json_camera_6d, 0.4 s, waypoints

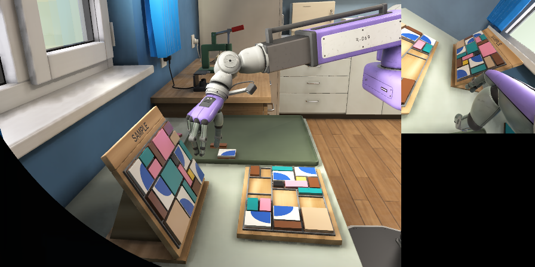R 20 35 950, 1 96 28, -61 23 -76, 61, tips 15 10 122, 24 85 123, 6 86 123, -9 32 78, -18 32 70. Base. Camera 1205, -4 -94 -33
{"arm": {"position": [0.020, 0.035, 0.950], "rotation": [0.792, 0.165, -0.587, -0.610, 0.231, -0.758], "gripper": 0.061, "thumb": [0.015, 0.010, 0.122], "index": [0.024, 0.085, 0.123], "middle": [0.006, 0.086, 0.123], "ring": [-0.009, 0.032, 0.078], "little": [-0.018, 0.032, 0.070]}, "base": [0.000, 0.000, 0.000]}

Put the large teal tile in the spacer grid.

{"arm": {"position": [-0.108, 0.023, 1.038], "rotation": [0.659, 0.223, -0.718, -0.751, 0.228, -0.619], "gripper": 0.061, "thumb": [0.015, 0.010, 0.122], "index": [0.024, 0.085, 0.124], "middle": [0.006, 0.086, 0.123], "ring": [-0.009, 0.031, 0.077], "little": [-0.018, 0.032, 0.070]}, "base": [0.000, 0.000, 0.000]}
